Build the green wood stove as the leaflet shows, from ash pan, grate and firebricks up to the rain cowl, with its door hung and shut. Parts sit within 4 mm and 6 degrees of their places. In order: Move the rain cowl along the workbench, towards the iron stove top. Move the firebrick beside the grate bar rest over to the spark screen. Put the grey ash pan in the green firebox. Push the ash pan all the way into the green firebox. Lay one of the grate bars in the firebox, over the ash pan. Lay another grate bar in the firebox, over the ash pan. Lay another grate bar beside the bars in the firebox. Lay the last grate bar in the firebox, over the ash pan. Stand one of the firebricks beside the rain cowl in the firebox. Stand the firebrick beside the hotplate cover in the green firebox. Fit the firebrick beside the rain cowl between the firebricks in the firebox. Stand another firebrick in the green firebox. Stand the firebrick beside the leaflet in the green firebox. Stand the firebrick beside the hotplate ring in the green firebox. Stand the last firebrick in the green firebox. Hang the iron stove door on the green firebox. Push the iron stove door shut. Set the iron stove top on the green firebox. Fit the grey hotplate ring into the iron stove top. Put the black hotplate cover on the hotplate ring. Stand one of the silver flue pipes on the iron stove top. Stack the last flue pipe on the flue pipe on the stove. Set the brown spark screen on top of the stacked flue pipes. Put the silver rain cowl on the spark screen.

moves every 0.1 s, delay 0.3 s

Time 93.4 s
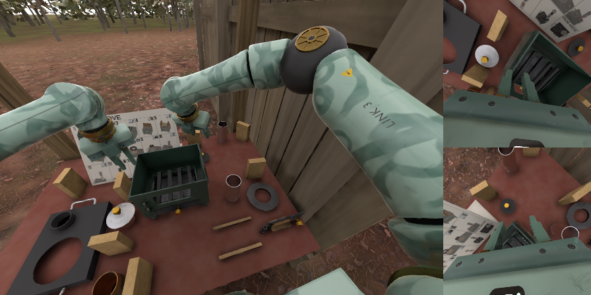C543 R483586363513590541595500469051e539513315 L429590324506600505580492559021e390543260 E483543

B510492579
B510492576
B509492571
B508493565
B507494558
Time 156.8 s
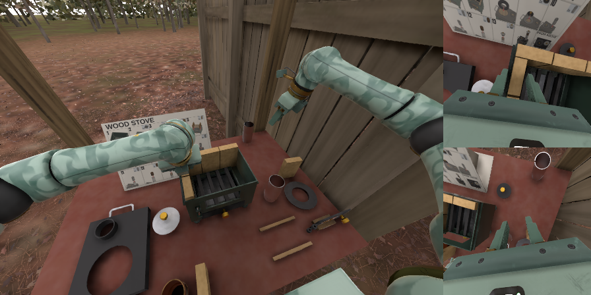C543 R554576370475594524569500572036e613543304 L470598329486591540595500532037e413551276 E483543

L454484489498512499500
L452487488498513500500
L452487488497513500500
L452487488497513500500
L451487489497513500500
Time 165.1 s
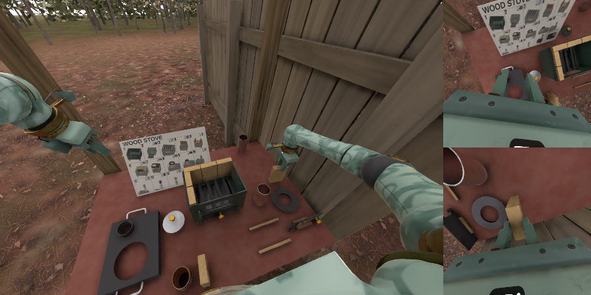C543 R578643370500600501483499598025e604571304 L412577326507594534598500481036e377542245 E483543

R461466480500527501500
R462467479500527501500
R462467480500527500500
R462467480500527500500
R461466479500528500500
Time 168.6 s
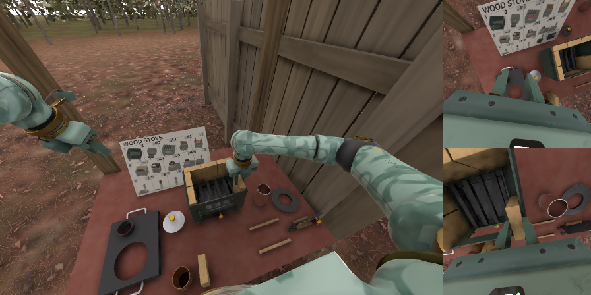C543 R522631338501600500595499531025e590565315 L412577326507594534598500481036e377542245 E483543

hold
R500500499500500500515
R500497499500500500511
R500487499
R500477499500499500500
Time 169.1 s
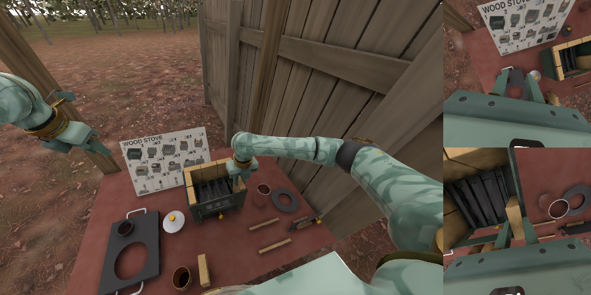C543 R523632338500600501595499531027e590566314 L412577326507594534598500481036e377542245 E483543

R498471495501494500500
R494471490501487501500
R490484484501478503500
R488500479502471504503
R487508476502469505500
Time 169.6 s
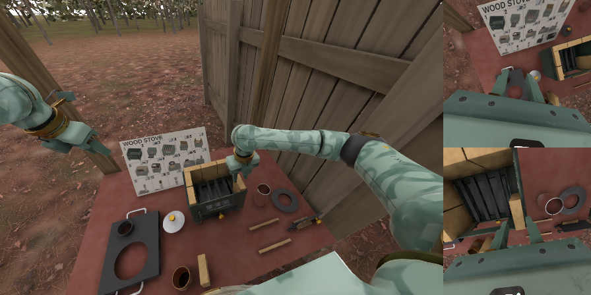C543 R522622337500600502593500537036e591562315 L412577326507594534598500481036e377542245 E483543

R487509475502469505500
R486509475502468505500
R486509475502468505500
R486508475502468505500
R487508475502468505503
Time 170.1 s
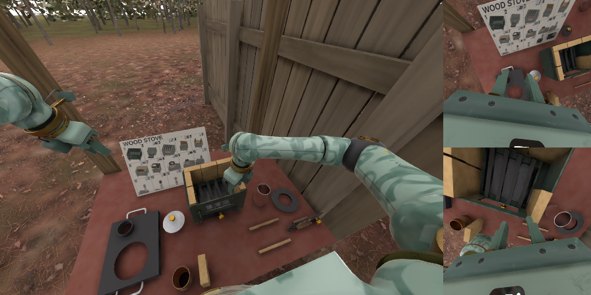C543 R515622325491600503561503579039e592565314 L412577326507594534598500481036e377542245 E483543

R487509475501468505500
R487509474501469505500
R487508474500469504500e493515495
R487508473500468504500
R487509474499468505500
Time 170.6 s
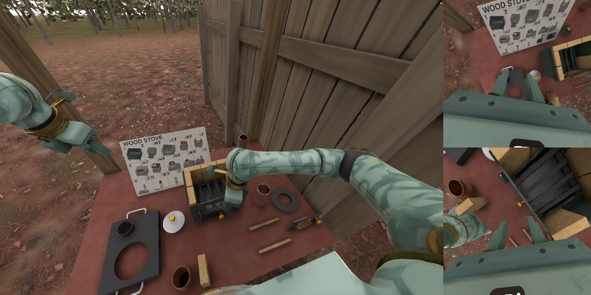C543 R508628312482598498506503600042e591572312 L412577326507594534598500481036e377542246 E483543

R487509474498468505504
R489509473497468504500
R489508473497468504500
R489508473496469503500
R489508473496469503500
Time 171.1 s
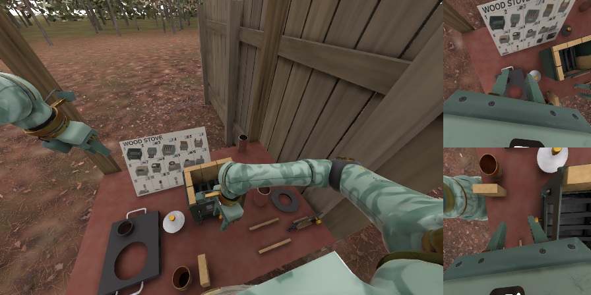C543 R501632298479597484449503586046e586579309 L412577326507594534598500481036e377542245 E483543

R490508474496468503500
R490508474495468503503
R490508474495469503500e472511496
R490508475496469503504e471511495
R490508475496469503500e470509495
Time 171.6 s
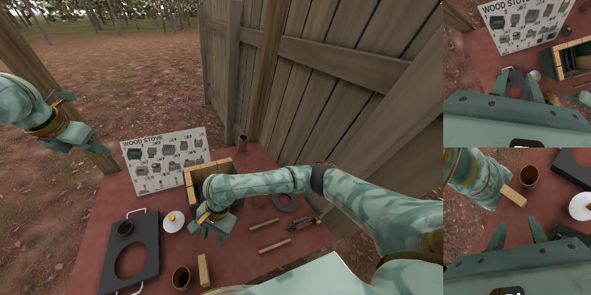C543 R495637284489594467410504542046e575584309 L412577326507594534598500481036e377542245 E483543

R491508477496470502500e470507494
R493506481497476502500
R496504487498484502500
R498502493499492501500
hold
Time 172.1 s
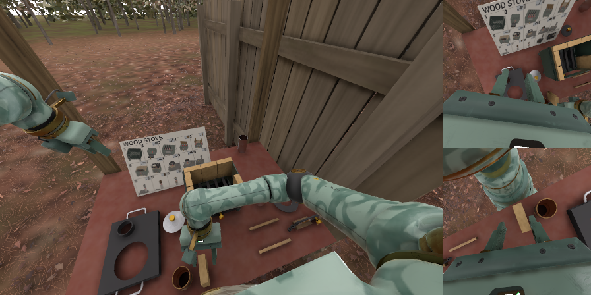C543 R490642271507591458401502487050e559589307 L412577326507594534598500481036e377542246 E483543

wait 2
R500500500500500500500
hold
Re497487512
R501499499e492472522
Re489464524
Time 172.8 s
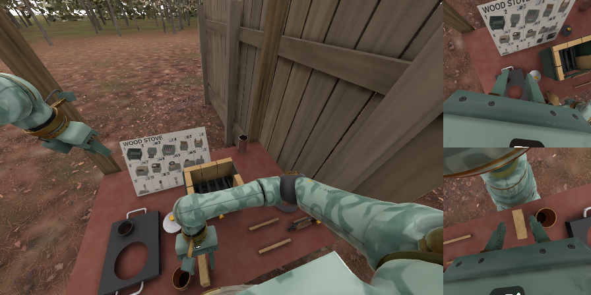C543 R489643269510590458403500476050e555590305 L412577327507594534598500481036e377542246 E483543

Re486462521
Re483460519
R501500500e481460515
Re480459512
Re477461508
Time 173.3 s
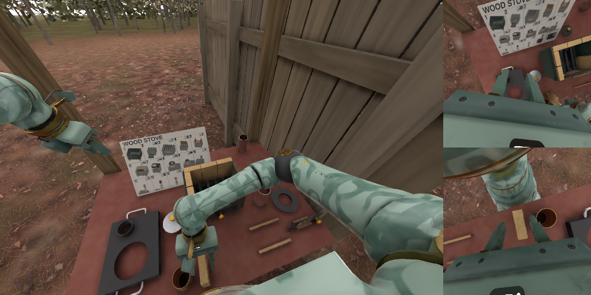C543 R489643268510590458403500476050e550576314 L412577326507594534598500481036e377542245 E483543

Re483472504
hold
R501499500
hold
hold
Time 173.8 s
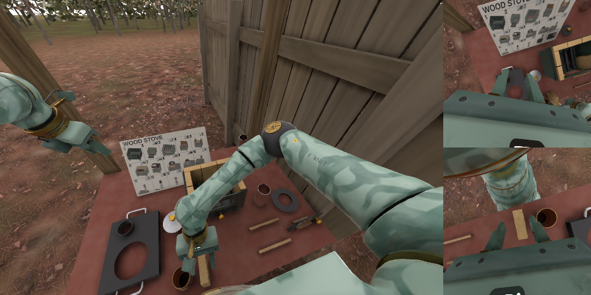C543 R489643269510590458403500476050e540557320 L412577326507594534598500481036e378542246 E483543

R498510501501500500500
R497520502502500500500
R498523501
R499520501
R500512500
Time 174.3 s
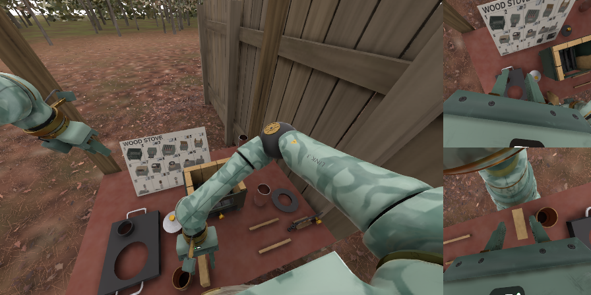C543 R489646269510591459403500476050e539558319 L412577326507594534598500481036e377542246 E483543

hold
R500500500
R500500500500500500460
R500500500500500500460
R500500499500500500460
R500499499500500500476
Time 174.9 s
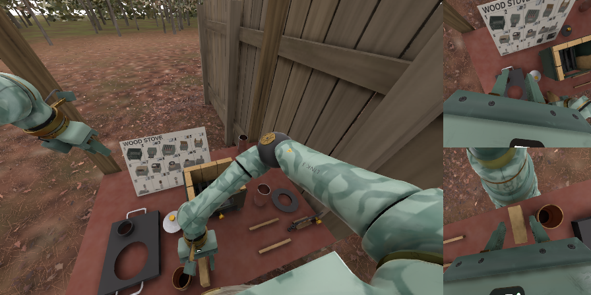C543 R489653269510591460403500476050e538564317 L412577326507594534598500481036e377542246 E483543

hold
hold
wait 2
R500488500
R500476500
R500463500
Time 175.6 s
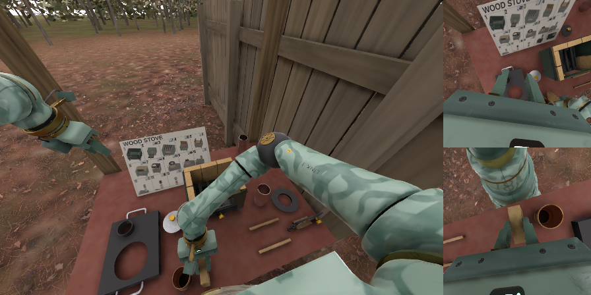C543 R489653269510591460403500476025e538564317 L412577326507594534598500481036e377542245 E483543

R501453500500500500500e501464509
R500446501e503458509
R500444501500501500500e506459507
R501444505500505500500e513460506
R503446511500511500500e522459506
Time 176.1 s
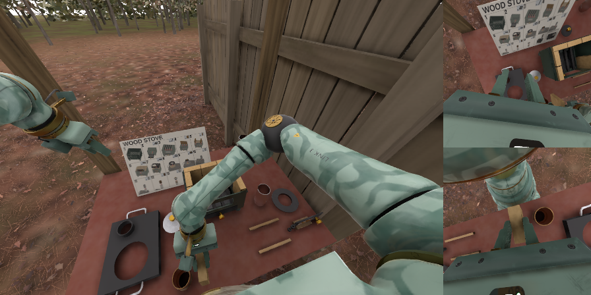C543 R489635269510591460403500476025e539553320 L412577326507594534598500481036e377542245 E483543

R505454519499521500500e533464505
R506465526499529500500e542472504
R507476531500532500500e541478501
R508486531500532499500
R507490531500533499500
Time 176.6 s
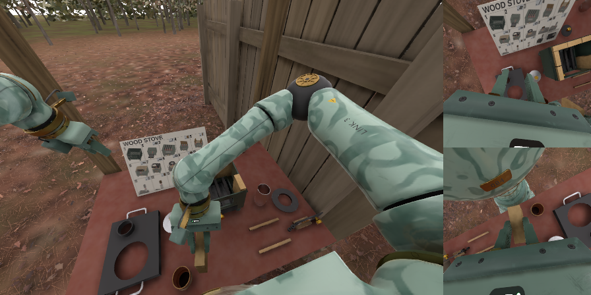C543 R490611274503591459400500493025e549532324 L412577326507594534598499481036e377542246 E483543

R507492532501533500500
R508493532501533500500
R509493532500533499500e528487493
R509493532500532499500e524486492
R508492533500532500500e521485491
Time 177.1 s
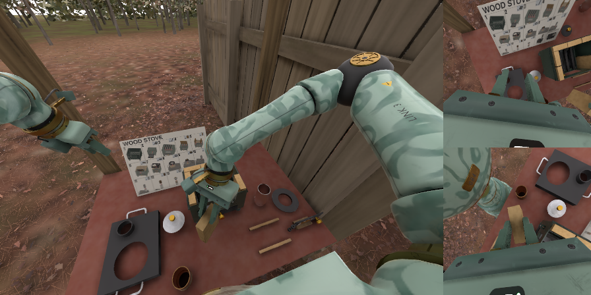C543 R494603292476591466417499556025e570523323 L412577326507594534598500481036e377542245 E483543

R509493533500532500500e521489491
R509492534501533500500e520495492
R510492533501533499500e519503494
R510492533500533499500e517503495
R511493533500533500500e514503495
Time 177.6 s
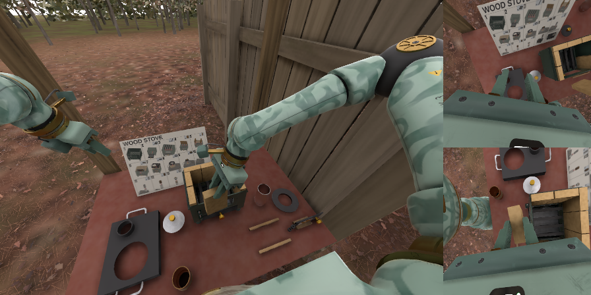C543 R498599310461591486464500593025e583517319 L412577326507594534598500481036e377542245 E483543

R511493534501532500500e510498495
R512493534501532500500e505496496
R511492533500533500500e505500498
R512492533500533500500e501498499
R513493533500533499500e496494500
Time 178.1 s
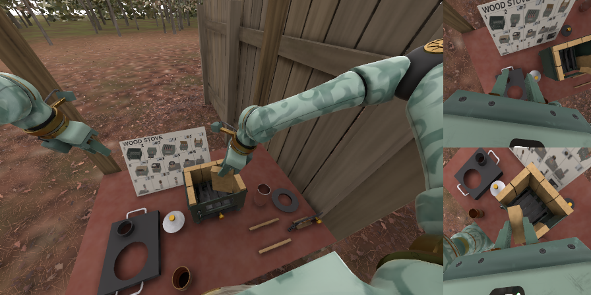C543 R503596327460591508518499598025e591517316 L412577326507594534598500481036e377542245 E483543

R513492533501533499500e492493501
R513493532501533500500e493498502
R513496531501533500500e491501504
R513501529500530500500e487500505
R508510519500520500500e488502505
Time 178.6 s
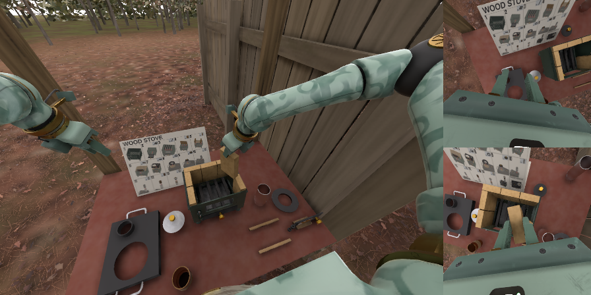C543 R510593347474591532576499565025e590515316 L412577326507594534598500481036e377542245 E483543

R504517509500511500500e493512506
R502512502e498512504
R501503499
hold
hold
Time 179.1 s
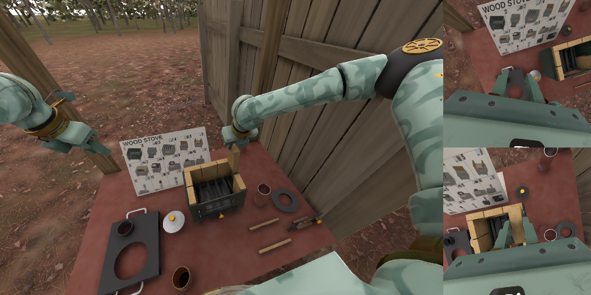C543 R515598358488591539595499532025e586518318 L412577326507594534598500481036e377543245 E483543

R501504498502500501500
R502511498503500503500
R502516498
R501518499
R501523499
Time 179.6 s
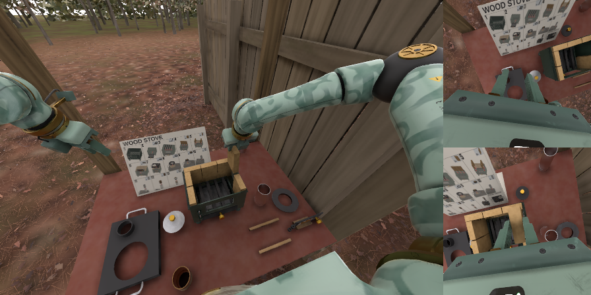C543 R515600357487590541595500532025e586520319 L412577326507594534598500481036e377542245 E483543

R501527499e498522504
R501532498500500499500e499529504
R502534499501500499500e495528504
R502529499
R501521499
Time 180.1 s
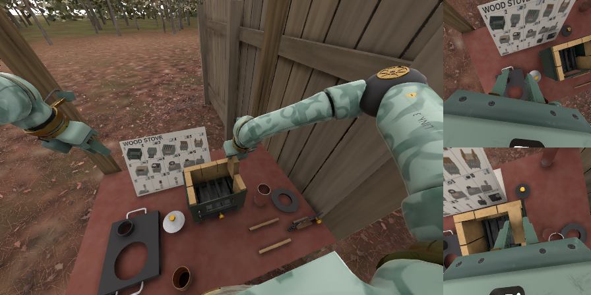C543 R515613358486590541595501532025e586528321 L412577326507594534598500481036e377542245 E483543

R501516499
R501514498
R501513499
R501511499500500500500
R501506499
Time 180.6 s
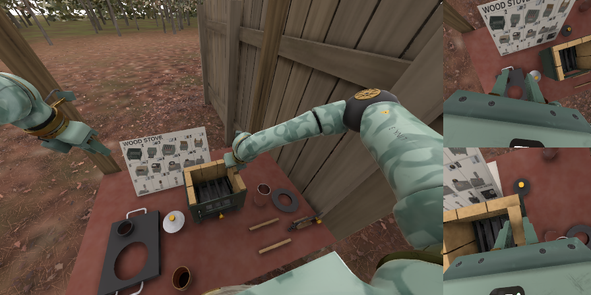C543 R516626358486590542595500532025e584539322 L412577326507594534598500481036e377542245 E483543

R500501499
hold
hold
R500501500500500500514
R500499500500500501511
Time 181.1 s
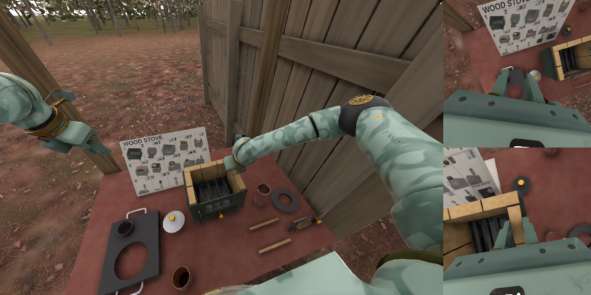C543 R516630358486590542595500532025e583542322 L412577326507594534598500481036e377542246 E483543

R500490500
R500479500500500500496
R500468500
R500462499e507474497
R500466500
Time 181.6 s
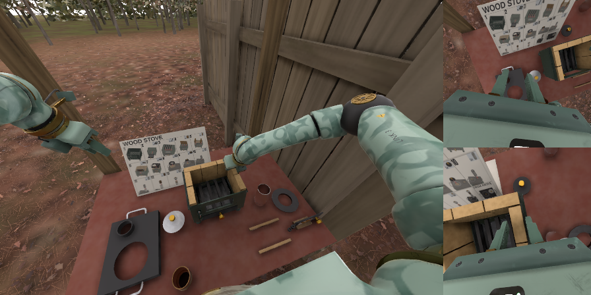C543 R516627358485590542595501532031e584541322 L412577326507594534598500481036e377542245 E483543

R500475500
R500487500
hold
hold
hold
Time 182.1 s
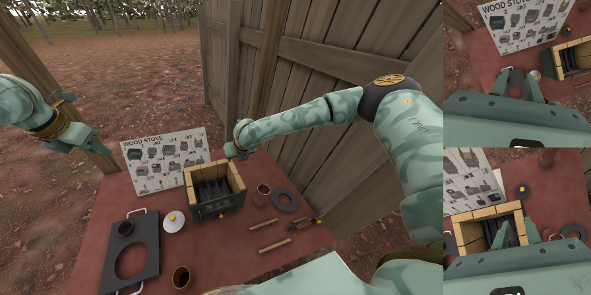C543 R516612358485590542595501532032e587532321 L412578327507594534598500481036e377543246 E483543

hold
R500495499e503503499 L500495499
R500487500e507502497 L500487499e501488500
R501479500501500500500e508498495 L501479499e502480499
R501474499e507493495 L501473499e503475499
R500474499e505491495 L500473499e503475499
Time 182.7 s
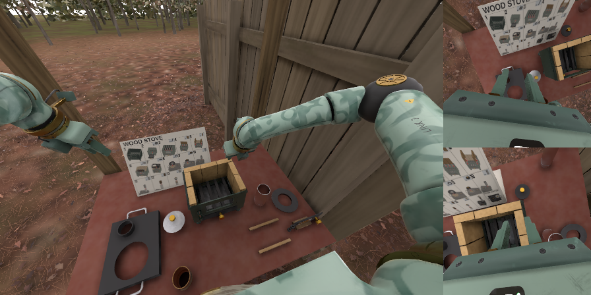C543 R516611358486590542595501531032e588532321 L412577327507594534598500481036e377542245 E483543

R500476499e504490495 L500476499e502475499
R500479500e503489496 L500479500e502477499
R500480500e502490496 L500480500e502480499
R500479500e502489496 L500479500e502479499
R500478500e502489496 L500478500e502477499
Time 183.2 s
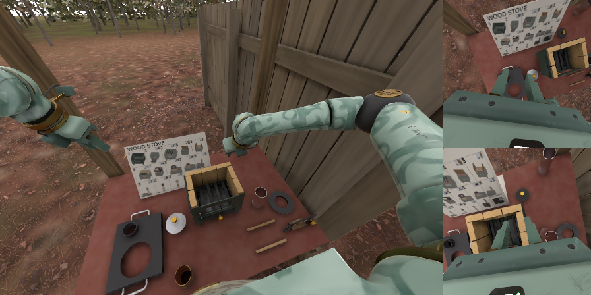C543 R515609361486589542595500531032e590540321 L411575329507594534598500481036e378542248 E483543

R500479500e502491496 L501479499e502478499
R500482500e502493496 L501482499e502480499
R500489500e501498496 L500489500e501485499
Re501505497
hold
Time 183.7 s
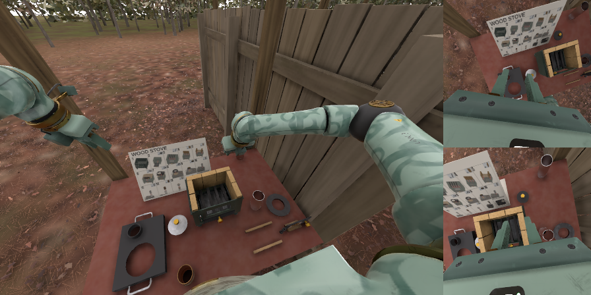C543 R514610363486589542595500531032e590546321 L411576331507594534598500481036e378542249 E483543

hold
hold
hold
R508506495499496499500
R516513490499491498500
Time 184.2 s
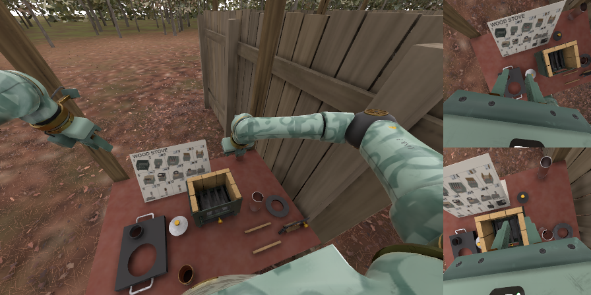C543 R514612363486589542595500531032e590550320 L411578332507594534598499481036e378541249 E483543

R524520486498487496500
R529524484498484495500
R531527482498483495500
R531527482498483495500
R530526483498483495500
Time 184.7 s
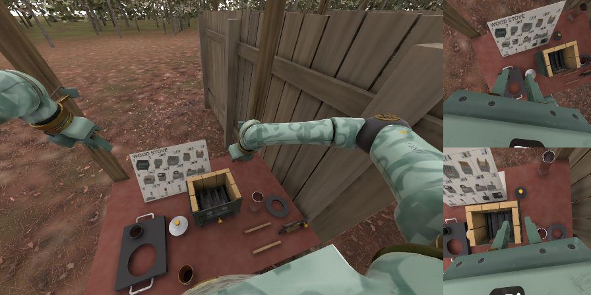C543 R521618359484591538589497545032e596551317 L411578332507594534598499481036e378541249 E483543

R531527482498483495500
R531527482498483495500
R532527482498483495500
R532527483498484495500
R531527483498484495500
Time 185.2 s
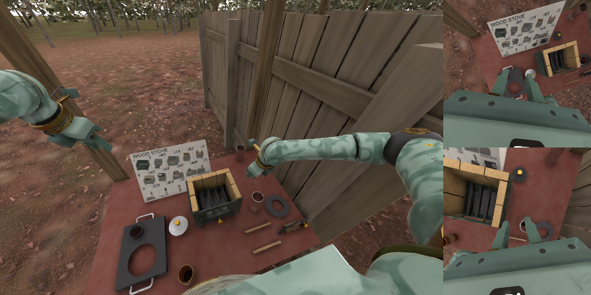C543 R538633350482594530570491571032e609554308 L411578332507594534598499481036e378541249 E483543

R531526483497483494500
R531526483498483494500
R532527482498483495500
R531526482498483495500
R532526483498483495500
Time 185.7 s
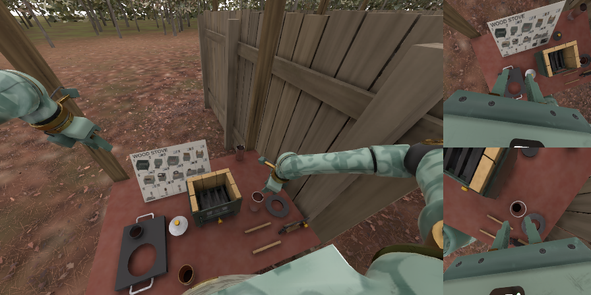C543 R555648342484597521544488589032e617556301 L411577332507594534598499481036e378541249 E483543

R532526483498483495500
R533527483498483495500
R532526483498483495500e501503498
R532526483498483494500
R531526484498483494500
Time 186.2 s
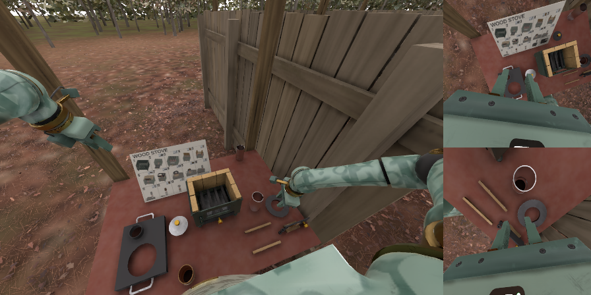C543 R570661334487598513516489598032e620557296 L411577332507594534598500481036e378541249 E483543

R532527483498484495500
R531525484499484495500
R526520486499486496500
R519515490499490497500
R511508495499495498500
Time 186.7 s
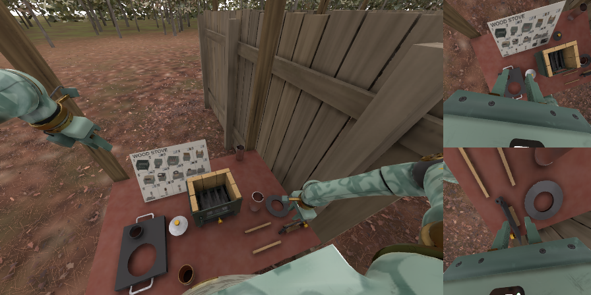C543 R589677324495600506481493598032e620560295 L411577332507594534598500481036e378541249 E483543

hold
hold
hold
R501507500501500499500
R501515500
R500520500500500499500
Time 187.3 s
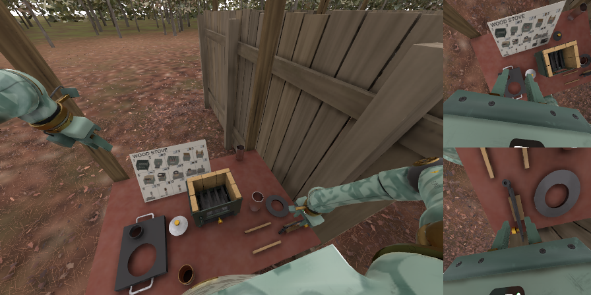C543 R596683321498600504469495595032e620563295 L411577332507594534598500481036e378541249 E483543

R501520500500500499500
R501518500
R501515500
R500508500
hold
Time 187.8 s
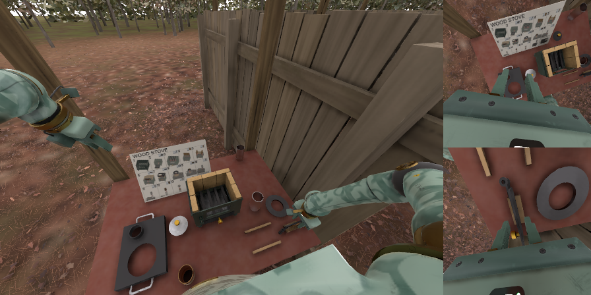C543 R596690321500600505468495595032e615569296 L411577332507594534598500481036e378541249 E483543

R500500500
R500500500500500500468
hold
hold
hold
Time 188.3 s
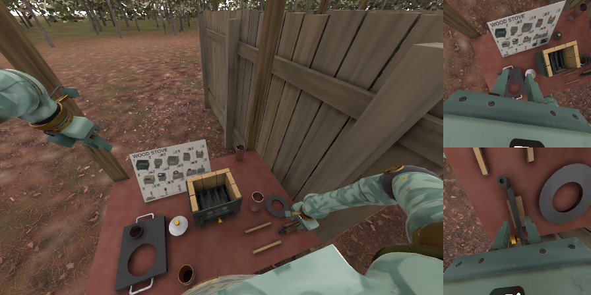C543 R597694321500600505468495595032e613572297 L411577332507594534598500481036e378541249 E483543

hold
hold
R500489499
R500477499
R500465499
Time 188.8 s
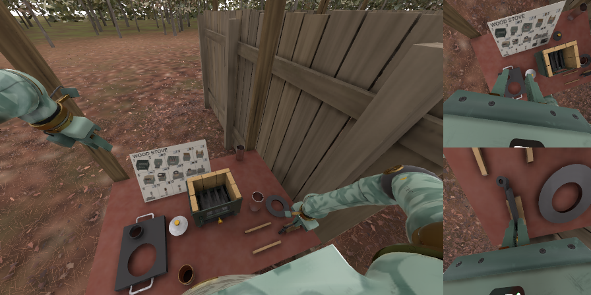C543 R596694321500600505468495595005e613572297 L411577332507594534598500481036e378541249 E483543

R499458499
R499462500
R499471501
R499484501
hold
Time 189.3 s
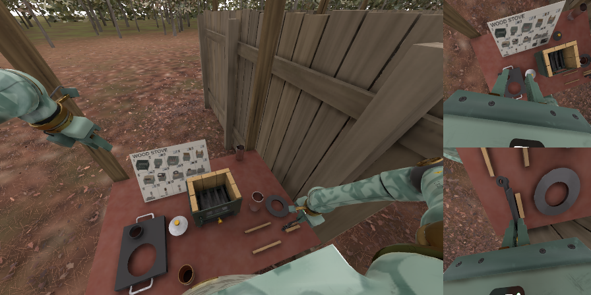C543 R597679321500600505468495595005e620563294 L411577332507594534598500481036e378541249 E483543

hold
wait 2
R500498500 L500500499
R500497500 L500503499
Re503499499 L499507500e500506501
Re505502497 L499510500e500511502
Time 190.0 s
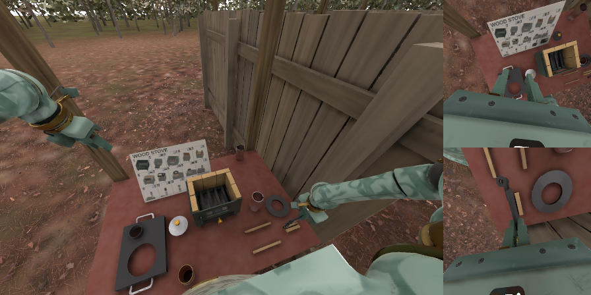C543 R596674321500600505468495595005e624558291 L411577332507594534598500481036e378541249 E483543

Re507504495 L500513499e500514502
Re508505493 L500514499e499515501
Re508506492 L500517499e499517502
Re508507491 L500519499e499519502
Re508508491 L500520500e499520502
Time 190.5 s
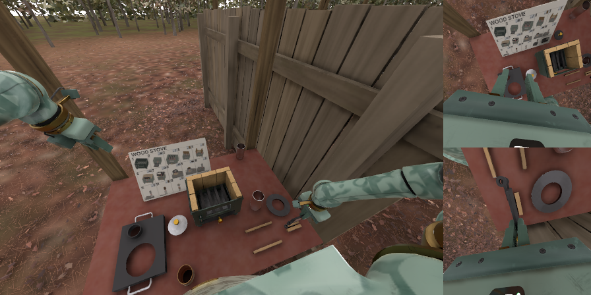C543 R597669320500600505468495595005e625554290 L411578331507594534598500481036e378541249 E483543

R500498500e508509490 L500521500e498521502
Re508510489 L500520499e498521502
Re508511489 L499519499e498521502
Re507511489 L499518499e498520502
R499499500e506511490 L500517499e498518502
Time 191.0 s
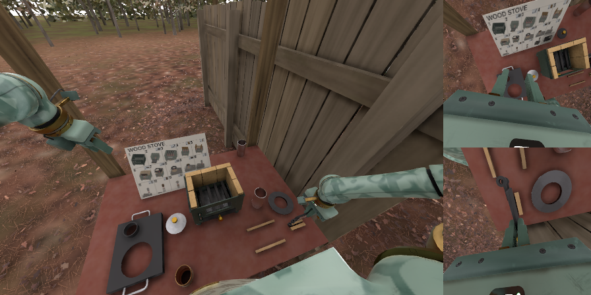C543 R597659319500600505468495595005e630548284 L411578329507594534598500481036e378540247 E483543

Re504509492 L500514500e499514502
R500500500e503507494 L500511499e499511501
Re502505497 L500508499e499508501
L500505499e499506500
hold
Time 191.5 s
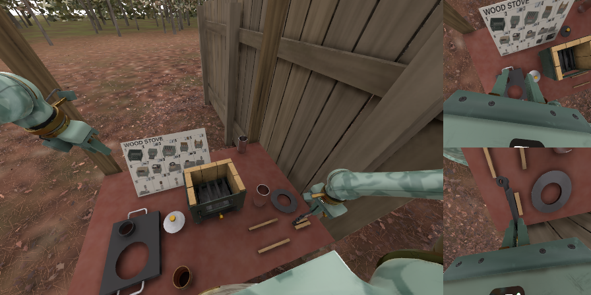C543 R598649316500600505468495595005e634544276 L412577327507594534598500481036e377541246 E483543

hold
hold
hold
R488498499500501500500
R474496498500502500500
R460494497500503499500
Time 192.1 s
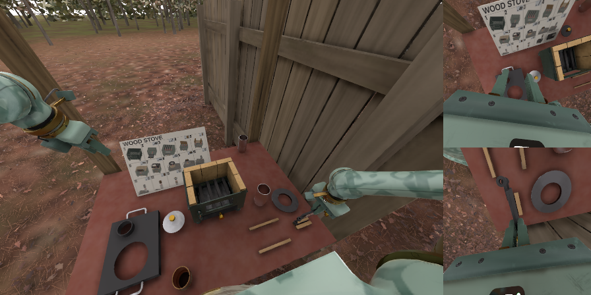C543 R598647316500600505469495595005e635543274 L412577327507594534598500481036e377541245 E483543

R450493496499504500500
R445492496499505500500
R444493496499505500500
R444493496499505501500
R444493496499505501500
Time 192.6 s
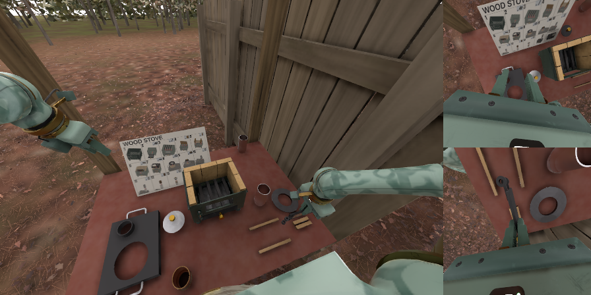C543 R583646315501600505473496596005e631546282 L412577327507594534598500481036e377541245 E483543

R445492496500505500500
R445492496500504500500
R444493496499504501500
R445493497499505501500
R445492497499505500500
